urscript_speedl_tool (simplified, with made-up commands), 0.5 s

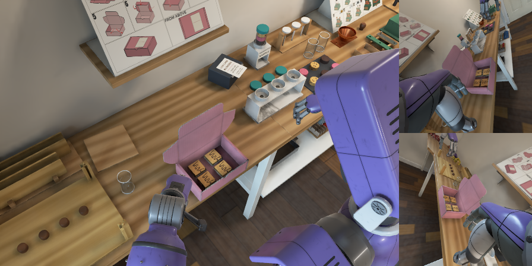R 379 878 689, -3 99 11, -100 -4 4, 58, tips 15 10 125, 21 83 126, 4 84 125, -12 84 122. L -37 877 400, -10 99 6, -22 4 -97, 54, tips 15 -12 124, 21 -81 125, 4 -82 125, -13 -82 122. Base. Camera 1121, 2 81 59, 100 -2 0

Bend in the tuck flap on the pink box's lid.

right: speedl(in_tool([0.000, 0.000, 0.000, 0.00, 0.00, 0.00]), a=5)
right: rq_move(100)
right: set_thumb([0.000, 0.000, 0.000])
right: set_index([0.000, 0.000, 0.000])
right: set_middle([0.000, 0.000, 0.000])
right: set_ring([0.000, 0.000, 0.000])
left: speedl(in_tool([0.000, 0.000, 0.000, 0.00, 0.00, 0.00]), a=5)
left: rq_move(112)
left: set_thumb([0.000, 0.000, 0.000])
left: set_index([0.000, 0.000, 0.000])
left: set_middle([0.000, 0.000, 0.000])
left: set_ring([0.000, 0.000, 0.000])
set_base([0.000, 0.000, 0.000])
